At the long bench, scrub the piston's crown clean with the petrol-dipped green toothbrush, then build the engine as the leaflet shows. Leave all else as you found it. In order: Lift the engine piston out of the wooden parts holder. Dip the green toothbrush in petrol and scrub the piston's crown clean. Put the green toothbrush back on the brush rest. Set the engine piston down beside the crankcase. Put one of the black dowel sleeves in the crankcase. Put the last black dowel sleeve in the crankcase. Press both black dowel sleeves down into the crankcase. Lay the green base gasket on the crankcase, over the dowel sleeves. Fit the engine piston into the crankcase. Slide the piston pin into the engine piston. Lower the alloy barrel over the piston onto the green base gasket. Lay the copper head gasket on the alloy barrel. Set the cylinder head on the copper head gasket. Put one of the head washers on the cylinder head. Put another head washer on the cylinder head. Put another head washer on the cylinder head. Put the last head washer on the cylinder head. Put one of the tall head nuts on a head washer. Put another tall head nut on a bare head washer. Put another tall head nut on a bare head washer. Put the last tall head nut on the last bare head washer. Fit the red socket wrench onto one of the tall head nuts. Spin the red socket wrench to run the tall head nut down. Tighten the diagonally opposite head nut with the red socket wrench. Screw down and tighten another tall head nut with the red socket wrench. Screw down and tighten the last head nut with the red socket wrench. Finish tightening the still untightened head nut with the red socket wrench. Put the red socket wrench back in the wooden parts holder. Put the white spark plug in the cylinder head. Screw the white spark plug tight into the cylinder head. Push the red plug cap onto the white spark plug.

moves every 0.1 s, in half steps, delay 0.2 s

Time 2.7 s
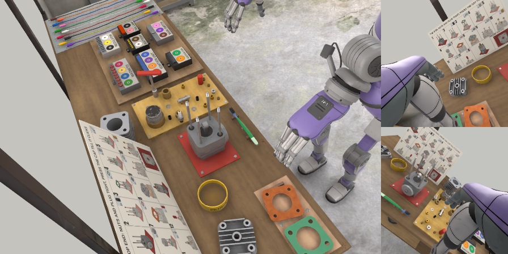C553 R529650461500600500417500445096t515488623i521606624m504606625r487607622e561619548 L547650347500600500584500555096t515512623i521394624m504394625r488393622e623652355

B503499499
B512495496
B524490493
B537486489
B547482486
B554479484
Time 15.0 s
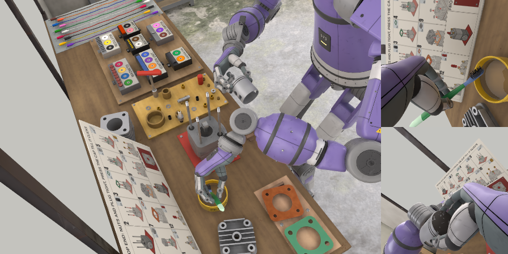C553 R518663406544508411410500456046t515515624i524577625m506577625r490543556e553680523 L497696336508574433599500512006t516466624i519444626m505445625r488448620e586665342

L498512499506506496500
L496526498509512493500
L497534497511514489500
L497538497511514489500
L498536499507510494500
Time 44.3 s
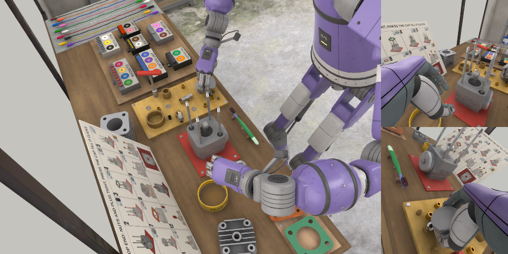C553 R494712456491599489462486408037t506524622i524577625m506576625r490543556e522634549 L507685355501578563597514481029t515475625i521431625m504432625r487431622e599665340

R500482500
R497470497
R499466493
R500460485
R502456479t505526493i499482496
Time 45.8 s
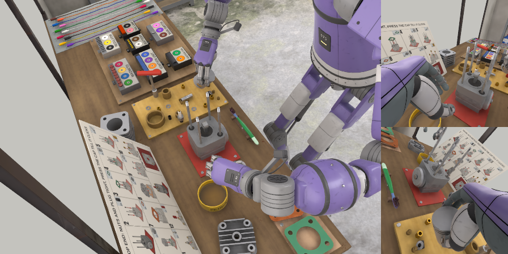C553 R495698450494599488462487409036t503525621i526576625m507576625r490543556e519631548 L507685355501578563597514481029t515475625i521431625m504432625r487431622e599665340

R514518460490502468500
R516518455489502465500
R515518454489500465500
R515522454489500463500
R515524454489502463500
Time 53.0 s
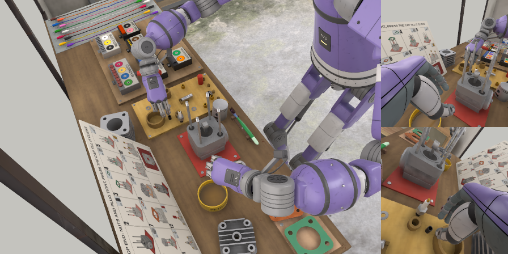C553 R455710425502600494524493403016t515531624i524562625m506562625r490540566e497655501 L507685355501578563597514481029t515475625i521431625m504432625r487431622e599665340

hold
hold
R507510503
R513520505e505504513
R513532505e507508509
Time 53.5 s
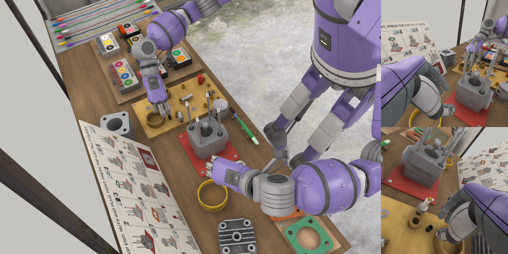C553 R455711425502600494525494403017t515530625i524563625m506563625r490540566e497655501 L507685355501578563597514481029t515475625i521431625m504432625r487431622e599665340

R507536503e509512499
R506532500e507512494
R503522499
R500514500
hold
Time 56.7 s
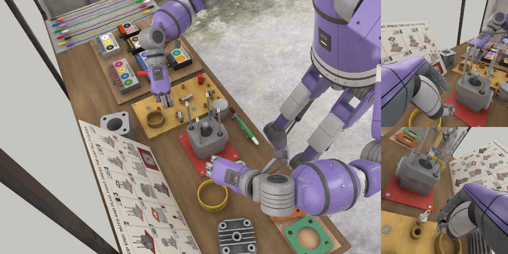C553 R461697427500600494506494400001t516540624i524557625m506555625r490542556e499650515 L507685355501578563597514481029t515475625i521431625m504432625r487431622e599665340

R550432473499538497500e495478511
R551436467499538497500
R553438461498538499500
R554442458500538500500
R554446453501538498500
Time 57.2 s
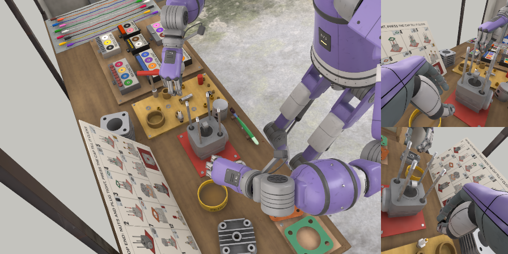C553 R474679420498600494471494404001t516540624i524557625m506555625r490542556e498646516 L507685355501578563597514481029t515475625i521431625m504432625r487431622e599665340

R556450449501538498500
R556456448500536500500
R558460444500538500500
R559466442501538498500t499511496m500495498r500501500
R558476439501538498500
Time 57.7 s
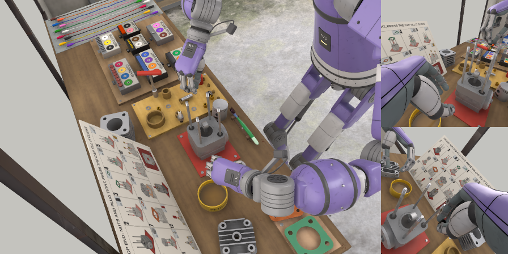C553 R489665407496600495440494420001t516540624i524557625m506555625r490542556e492649494 L507685355501578563597514481029t515475625i521431625m504432625r487431622e599665340

R556490439500536500500e500486381
R546504447500532500500e499472409
R528518468500524500500e498474447
R515518485500514500500e499486476
R504510495e499496491
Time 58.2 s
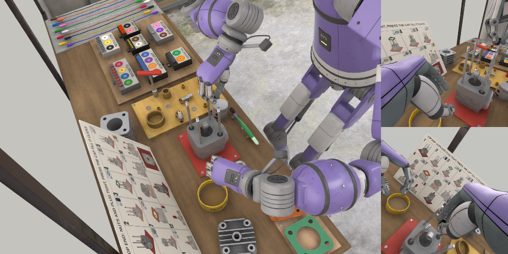C553 R503662392495600496418494443001t516540624i524557625m506555625r490543556e491645468 L507685355501578563597514481029t515475625i521431625m504432625r487431622e599665340

Re500498500
R499502502500500500500
hold
hold
hold
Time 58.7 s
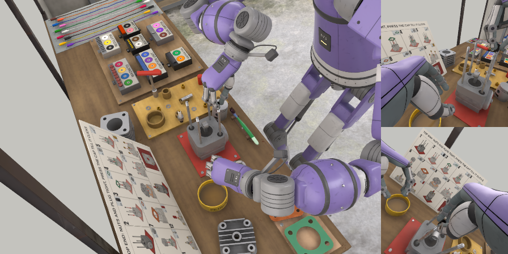C553 R504664391495600497415494447001t516540624i524557625m506555625r490543556e491644467 L507685355501578563597514481029t515475625i521431625m504432625r487431622e599665340

R501502498e497494501
R503504499e495488502
R502504501e492486503
R502504501e492488503
R500504500e494486504
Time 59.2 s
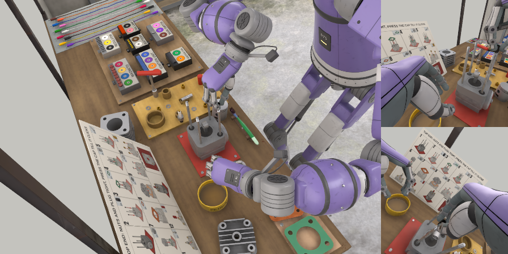C553 R504665391495600497415494447001t516540624i524557625m506555625r490543556e490642467 L507685355501578563597514481029t515475625i521431625m504432625r487431622e599665340

R500504500e494484504
R500504500e494486504
R500504500e495488502
R500504500e497494503
R500506500e499500502
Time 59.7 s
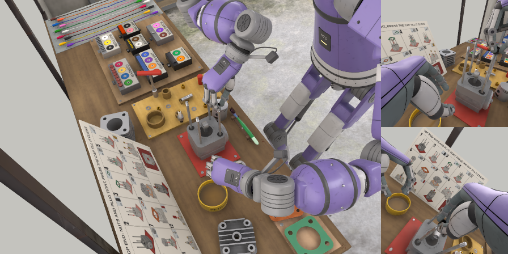C553 R504666391495600497416494447001t516540624i524557625m506555625r490543556e489639468 L507685355501578563597514481029t515475625i521431625m504432625r487431622e599665340

hold
hold
hold
R500508500500504500500t499508497i499495498
R500514500500510500500t499507498m500496498e500496494
R500518500500512500500t499506498i499496498e499490491
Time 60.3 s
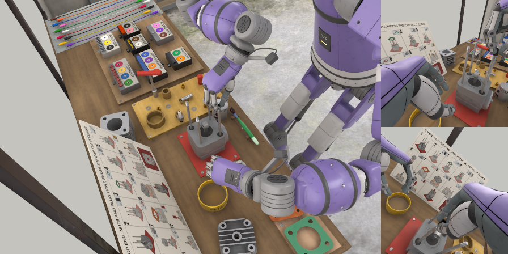C553 R504666391495600497415494447001t516540624i524557625m506555625r490543556e489639468 L507685355501578563597514481029t515475625i521431625m504432625r487431622e599665340

R501518498500512500500t499506498i499496499m500497499e499490491
R500516500496518500500t500506498i499497499e498490488
R502512501491524501500t500505498r500500501e498486488
R502512501488528502500e498482484
R500512500488532502500r500499501e498476478
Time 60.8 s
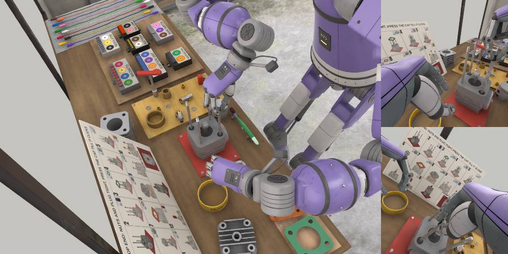C553 R504671391494600495409493460001t515539624i524557625m506555625r490543556e488636465 L507685355501578563597514481029t515475625i521431625m504432625r487431622e599665340

R502516501488534502500r500499501e500478474
R502514501487534501500t499505499m500498499e503476473
R502514501487534501500i500498500r500500501e505476472
R502514501487534501500e509480469
R500514500487536501500t500505498i499497499e509482469
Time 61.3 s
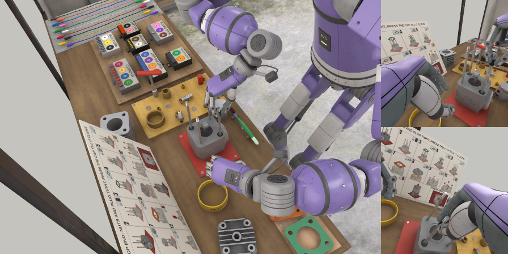C553 R504674391490598486401488490002t515539624i524557625m506555625r490542558e488630459 L507685355501578563597514481029t515475625i521431625m504432625r487431622e599665340

R501514498487536501500e509480467
R501514498488534504500e510476465
R503514499486534503500e512474466
R503514499487534501500e511478468
R501516498487534501500e512484470
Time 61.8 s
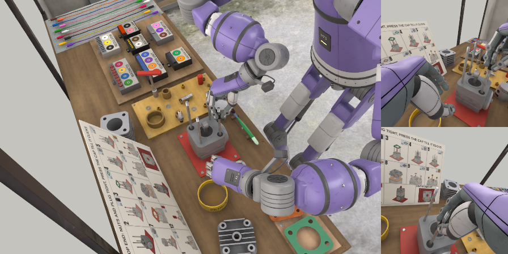C553 R504678391481596478404487524002t515539624i524557626m506556625r490542558e491624450 L507685355501578563597514481029t515475625i521431625m504432625r487431622e599665340

R501528498489528500500e514506478
R501540498493518501500e512524488
R501554498496510500500e510534491
R500558500
R500548500
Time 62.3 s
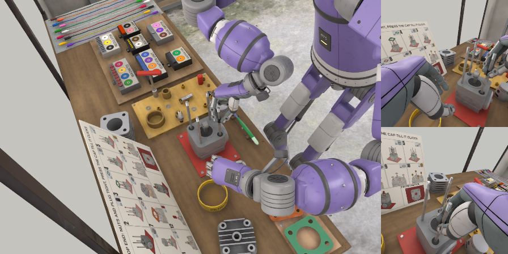C553 R504685391474593475413489548002t515539624i524557625m506556625r490542558e494626445 L507685355501578563597514481029t515475625i521431625m504432625r487431622e599665340

R500532500
R500516500
hold
R500502500
hold
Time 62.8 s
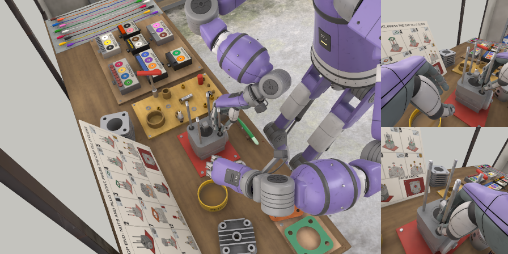C553 R504693391474593474413489548002t515539624i524557625m506556625r490542558e495630445 L507685355501578563597514481029t515475625i521431625m504432625r487431622e599665340

Rt500503499i500497499m500498499
Rt500501500i500499500m500499500
Rt500499500i500501500m500501500
Rt500499500i499502500m500502500
Rt500498500i500502500m500502500
Rt500498500i500502500m500503500
Rt500495500i500504500m500506500r500500501
Rt500495500m500506500r500499504
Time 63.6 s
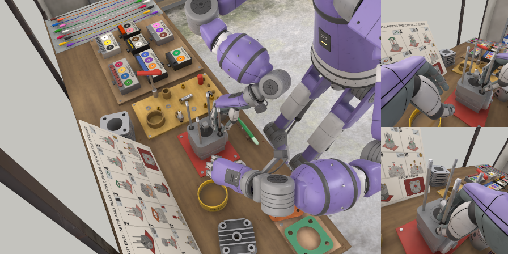C553 R504694391475593474413490548007t515537624i524560626m506558625r490542558e495630445 L507685355501578563597514481029t515475625i521431625m504432625r487431622e599665340

Rr500499505
Rt500497500m500501500r500499505
R502500501r500499504
R505494509
R509490519
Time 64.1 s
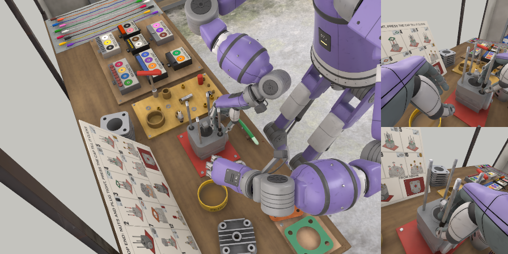C553 R504694391475593474413490548017t515531624i524564626m506564625r490541564e495630445 L507685355501578563597514481029t515475625i521431625m504432625r487431622e599665340

R511488526
R508492518
R503496508503500499500
hold
R500500500500500500500
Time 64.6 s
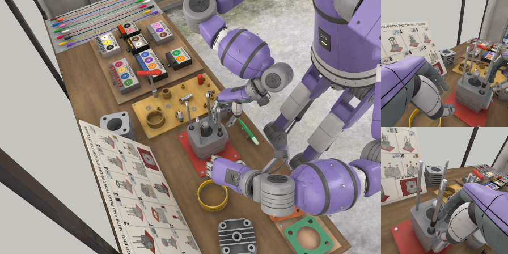C553 R506691395475593474413490548018t515531624i524564626m506563625r490540566e494630447 L507685355501578563597514481029t515475625i521431625m504432625r487431622e599665340

hold
R500500500500498500500t500497500i500503499m501503500
R503502503500492500500
R505502509502484501500i500502500
R507504516504474502500m500501500
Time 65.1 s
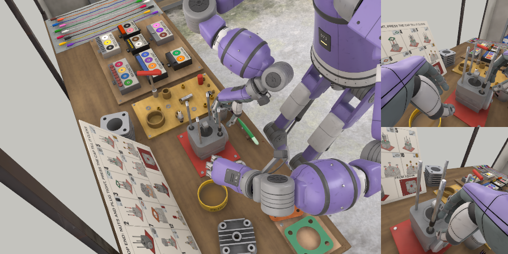C553 R507691395476593474412490546022t515528624i524566625m506566625r490540566e493630448 L507685355501578563597514481029t515475625i521431625m504432625r487431622e599665340

R507504520503466503500e485476522
R508506523504464502500e484480528
R508508523504464502500e482502543
R506508522504462502500e482518553
R505508524504462502500e483508551
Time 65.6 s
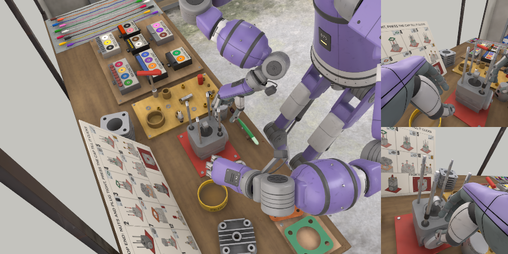C553 R509693400482594471402487517023t515528624i524566625m507566625r490540566e490627455 L507685355501578563597514481029t515475625i521431625m504432625r487431622e599665340

R505510524504462502500
R504508521503464503500e485490546
R503508523503464503500e486504559
R505510524504464502500e488512571
R505510526504462502500e492506572
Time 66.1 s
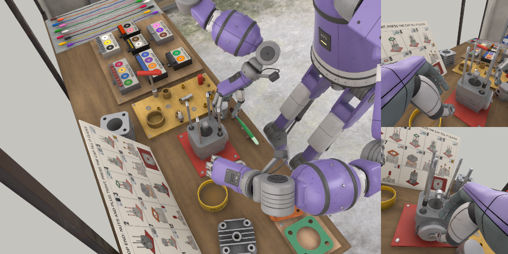C553 R511695406490595469403484482023t515528624i524566625m507566625r490540566e485627469 L507685355501578563597514481029t515475625i521431625m504432625r487431622e599665340

R503508523503462503500e494500573
R503510525506462502500e497496575
R503510525504464502500e502500579
R503508525504464502500e507504587
R502508527503464503500e513506588
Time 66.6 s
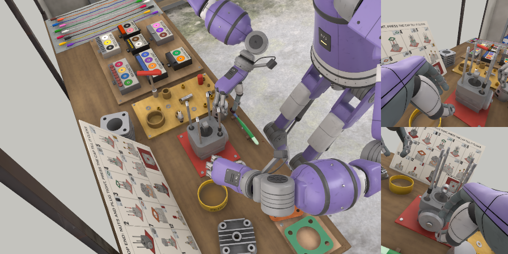C553 R512698413499596471416483449023t515528624i524566625m507566625r490540566e484628489 L507685355501578563597514481029t515475625i521431625m504432625r487431622e599665340

R502508527503462503500e519502586
R503512529504462502500e523502585
R501510529504462502500e524498577
R499508528503464503500e523490566
R499508528505464504500e522488557
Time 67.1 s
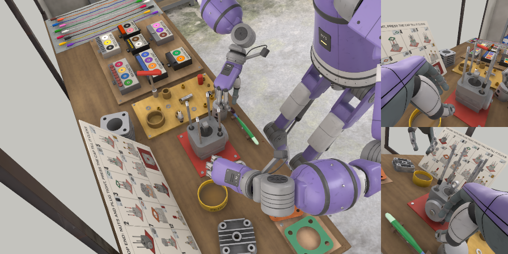C553 R513700421505597476439484423023t515528624i524566625m507566625r490540566e489628511 L507685355501578563597514481029t515475625i521431625m504432625r487431622e599665340

R500508530505464504500e524488553
R501510533503462503500e520482545
R498508536505462504500e517476537
R497508538505464504500e514474530
R497508538505464504500e509468521
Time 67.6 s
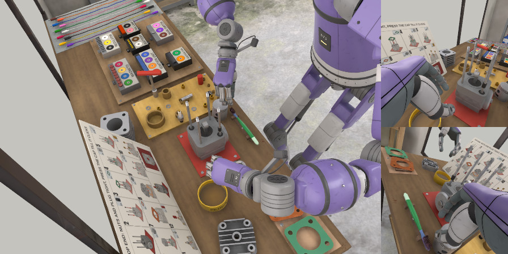C553 R513703430509598482470485406023t515528624i524566625m507566625r490540566e495624525 L507685355501578563597514481029t515475625i521431625m504432625r487431622e599665340

R495508539505462504500e502460510
R492506540505464504500e496452498
R492504536505470504500e494456493
R491502527505478504500e496468498
R491502522503484503500e503486503
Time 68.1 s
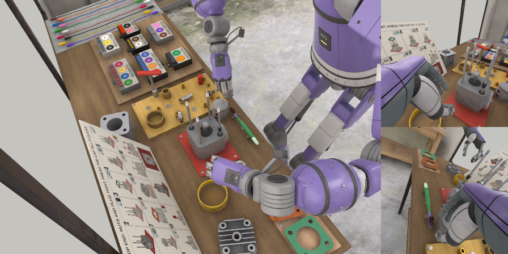C553 R511704440509599489502488401023t515528624i524566625m507566625r490540566e496614527 L507685355501578563597514481029t515475625i521431625m504432625r487431622e599665340

R491502522503484503500e508496512
R490500524503484503500e511498515
R487498527503480503500e514500519
R482496527503478503500e520508525
R480496528503478503500e523520527
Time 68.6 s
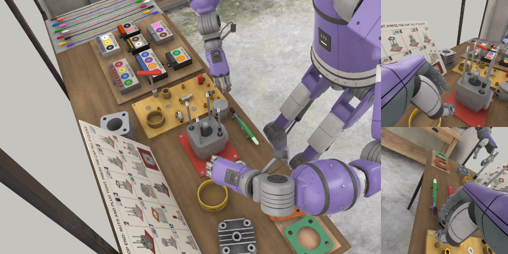C553 R508705447507599492517491402023t515528624i524566625m507566625r490540566e498612531 L507685355501578563597514481029t515475625i521431625m504432625r487431622e599665340

R467498532504474506500e521522524
R454502533503468508500e514524514
R460512523501470507500e502522501
R477522508502480505500e492520488
R491520501503490503500e490512487
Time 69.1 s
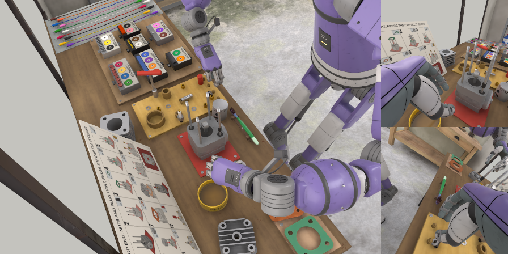C553 R499705455504600496541495409023t515528624i524566625m507566625r490540566e502617536 L507685355501578563597514481029t515475625i521431625m504432625r487431622e599665340

R498508499501496503500
hold
hold
hold
Rt500496501i499505501m499497498
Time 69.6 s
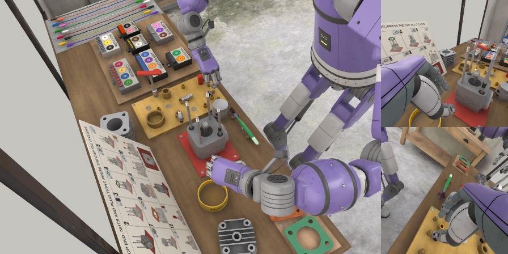C553 R498707455502600497546497411023t515528624i524566625m507566625r490540566e501619534 L507685355501578563597514481029t515475625i521431625m504432625r487431622e599665340

Rt500485503i498517503m499485488
Rt500472502i495530501m499477469
Rt500467498i495532497m500483462
Rt501475496i494522495m501493468
Rm501498483
Rm500498492
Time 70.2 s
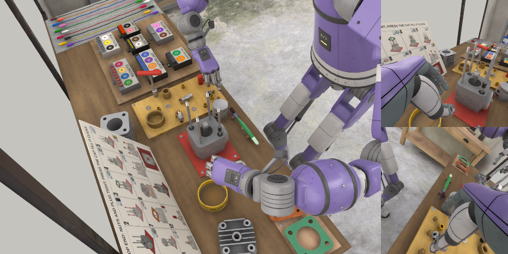C553 R498707455502600497546497411059t515497625i519599626m505544589r490540566e501619534 L507685355501578563597514481029t515475625i521431625m504432625r487431622e599665340

Ri499501500m500500495
Rm500501496
hold
hold
Rt499510501i499495501
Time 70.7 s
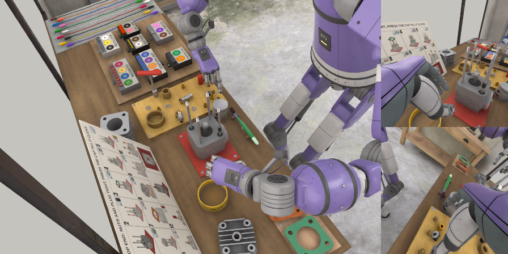C553 R498707455502600497546497411071t516488623i516606624m506543574r490540566e501619534 L507685355501578563597514481029t515475625i521431625m504432625r487431622e599665340

Rt499516502i499490502
Rt500516501i500488501
Rt500512500i500487500
Rt500511500i500488500
Rt500513500i500488500
Rt500514500i500487500
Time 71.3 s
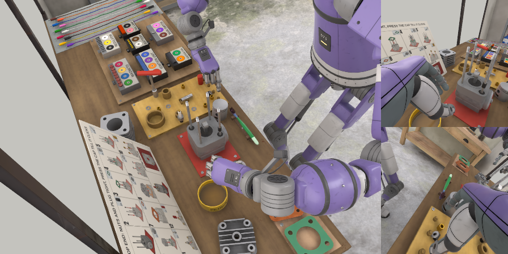C553 R498707455502600497546497411044t515507624i515590625m506543574r490540566e501619534 L507685355501578563597514481029t515475625i521431625m504432625r487431622e599665340

Ri500488500
Rt500509500i500488500
Rt500499500i500498500
Rt501504499i501494499m500500498r500500498
Rt500502500i500496500m500501500r500500501
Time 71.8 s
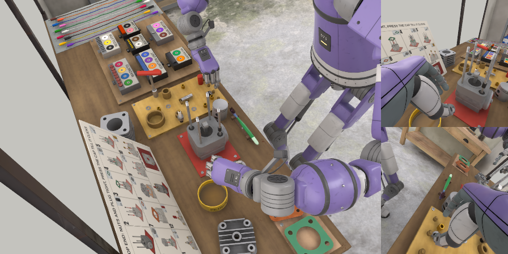C553 R498707455502600497546497411018t515523625i515571625m506543574r490540566e501619534 L507685355501578563597514481029t515475625i521431625m504432625r487431622e599665340

Rt500502500i500498500m500500501r500500501
Rt500505499i500496499m500500499r500500499
Rt499500500i499500500m500500501r500500501
Rt500504499i500496499m500500499r500500499
Rt500499501i500501501m500500501r500500501
Rt500501500i500499500
Rt500504499i500496499m500500498r500500498
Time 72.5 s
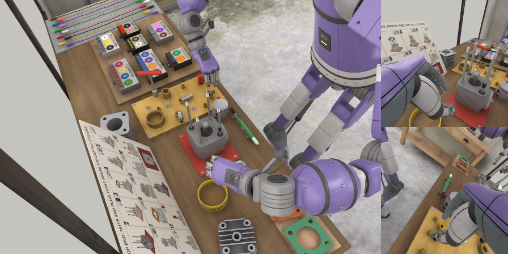C553 R498707455502600497546497411013t515527624i515567625m506543574r490540566e501619534 L507685355501578563597514481029t515475625i521431625m504432625r487431622e599665340

Rt500499500i500499500m500500501r500500501
Rt500499501m500500501r500500501
hold
Rt500499500
R498504499502502496500
R498506499502504494500
R500506500502504494500
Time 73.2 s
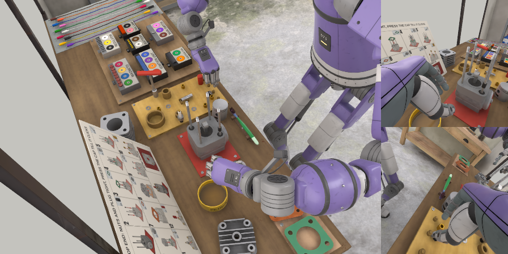C553 R498708455503600498545497411013t515527624i516566625m506543574r490540566e501619534 L507685355501578563597514481029t515475625i521431625m504432625r487431622e599665340

R500506500502502494500
R498506499502502494500
R498506499502504494500
R498506499503504493500
R500506500503502493500
